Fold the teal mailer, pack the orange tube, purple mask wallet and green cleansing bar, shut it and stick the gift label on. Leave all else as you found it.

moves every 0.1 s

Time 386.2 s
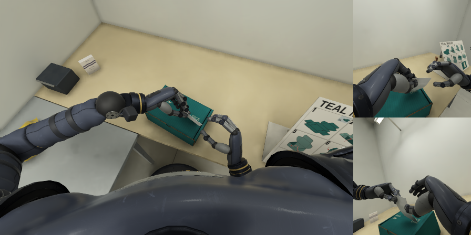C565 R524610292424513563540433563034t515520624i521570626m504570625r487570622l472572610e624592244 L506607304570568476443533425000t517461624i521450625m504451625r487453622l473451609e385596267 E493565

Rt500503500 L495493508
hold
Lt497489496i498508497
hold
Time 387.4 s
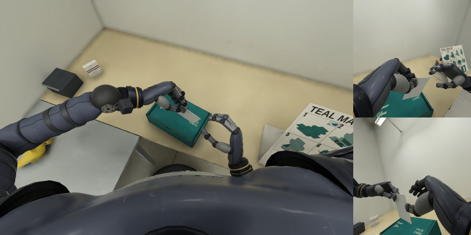C565 R524608292424513563540433563032t515523624i521570626m504570625r487570622l472572610e625592245 L505604306570568476443533425000t516461624i520450626m504451625r487453622l473451609e384593269 E493565

R500478500e500479500 L500477500e500478500
R500479500e500479500 L500479500e500479499
R500478500e500479500 L500478500t496489497r501502499e500478500
R500479500e500479500 L500479500e499479500
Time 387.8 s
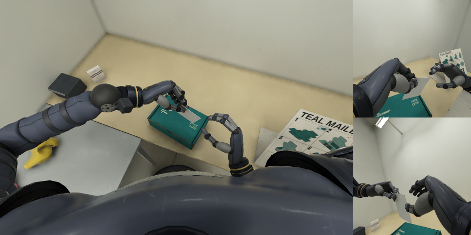C565 R524608292424513563540433563032t515523624i521570626m504570625r487570622l472572610e625591245 L505603306570568476443533425000t516461624i520450625m504451625r487453622l473451609e384593270 E493565

R500480500e500480500 L500480500e499479499
R500480500e500480500 L500480500e500479499
R500480500e500480500 L500480500e500479499
R500479499e500479500 L500479500e500479499
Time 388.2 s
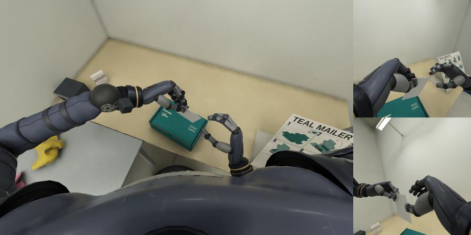C565 R524608292424513563540433563032t515523624i521570626m504570625r487570622l472572610e625592244 L505603306570568476443533425000t516461625i520450626m504451625r488453621l473451609e384593269 E493565

R500479499e500479500 L500480500e500479499
R500483500e499481500 L500483499e500480498
R500490500e498486499 L500489499e499485498
R500496500
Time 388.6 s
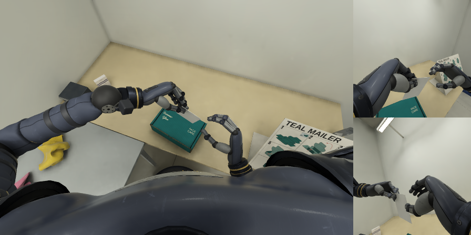C565 R524610292424513563540433563032t515523624i521570626m504570625r487570622l472572610e624592244 L505605306570568476443533425000t516461625i520450626m504451625r488453621l473451609e384594269 E493565

hold
hold
hold
R500499500 Lt496489496i500509497m500501500r500501499
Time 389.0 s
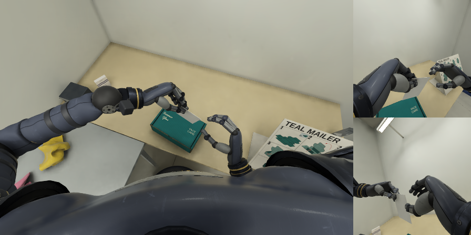C565 R524610292424513563540433563032t515523624i521570626m504570625r487570622l472572610e624592244 L505605306570568476443533425000t516461625i520450626m504451625r488453621l473451609e384594269 E493565

R500500500t500503500i500497500m500497500r500498500l500497500 L499501501
R502504503499499496500t500504499i500497499m500499500 L498510506501500499500
R504509507497497492500t500503500i500498500m500498500 L496521511501500498500
R507514511495496488500t500503500i500498500 L494531516501500497500
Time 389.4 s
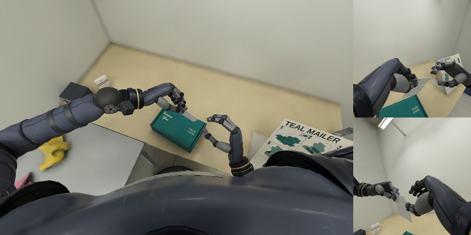C565 R525612293423519561535432565026t515526624i521567625m504568625r487568622l472570610e626590246 L504609309571567477443534425000t516462625i522451625m504451625r487453621l473451609e384594269 E493565

R509518513494495485500t501506499i500496500 L493537519502500497500
R509520514493495483500t500501500i500499500 L492539521503500497500
R509521514493495483500t500498500i500501500 L492538520503501496500
R509520514493495483500 L493535515505501493500
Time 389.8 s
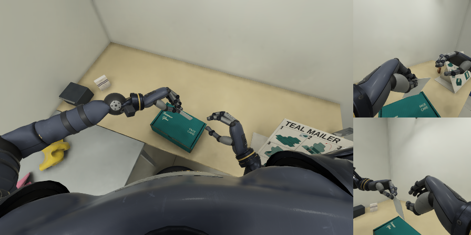C565 R529621299426542553514433573023t515529624i521566625m504568625r487568622l472570610e630580250 L501626317574564478445539427000t515462625i522451625m504451625r487453621l473451609e386597267 E493565

R509520513493495483500 L495529510507502490500
R508518511493495482500 L497521505509502487500
R507517510493495482500 L498515501511502485500
R505516509493495483500 L499513499512501485500
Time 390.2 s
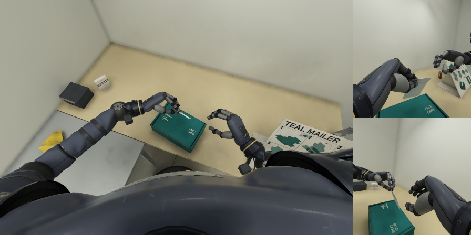C565 R533630304437566541491441580026t515526624i521567625m504568625r487568622l472570610e633573254 L500635320584551483452557434000t515462625i522451625m504451625r487453621l473451609e399615253 E493565

R504515507493495483500 L499512499511501485500
R502513505493495483500 L499511500510502486500
R501512504493495483500 L500509500509502488500
R500511503494495483500 L500505500505501493500
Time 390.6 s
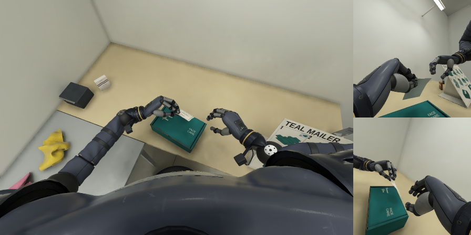C565 R534637306451581531474453584026t515526624i521567625m504568625r487568622l472570610e633570256 L499639320592537487463574444000t515462625i522451625m504451625r487453621l473451609e413624247 E493565

R500510502494495483500
R499510500493495482500
R499510500493494482500
R498511500493494483500
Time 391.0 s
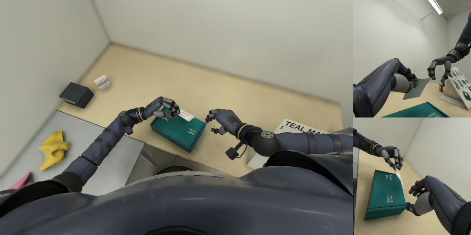C565 R535642306471594519457470585026t515526624i521567625m504568625r487568622l472570610e632573260 L500639320594533488466577446000t515462625i522451625m504451625r487453621l473451609e414624247 E493565

R499511501493495483500
R499511501493495482500
R499511500492494482500
R499511499492494483500
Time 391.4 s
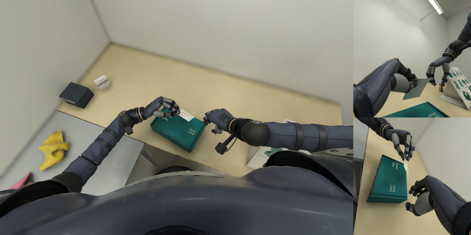C565 R536647306499600506444495583026t515526624i521567625m504568625r487568622l472570610e627580268 L499639320593533488466577446000t515462625i522451625m504451625r487453621l473451609e414624247 E493565

R499511500493495484500e484517522
R499509500495496487500e485514520 Lt497487495i499507497m500502499r500501500
R499506501497497490500
R499503500
